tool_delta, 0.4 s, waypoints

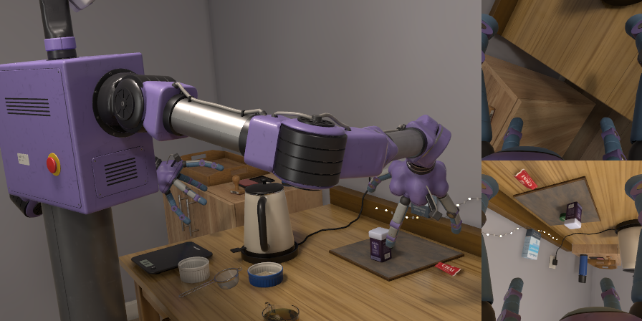R 375 448 1384, 7 74 67, -77 -39 51, 195, tips 0 -110 179, 109 0 179, 0 109 179, -109 0 179. L -181 538 2009, 80 60 1, 5 -5 -100, 195, tips 0 110 179, 110 0 179, 0 -110 179, -110 0 179. Camera 686, -2 21 98, 100 9 0

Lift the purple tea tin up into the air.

R495500512498493496500i500500500r500500500 L500500500
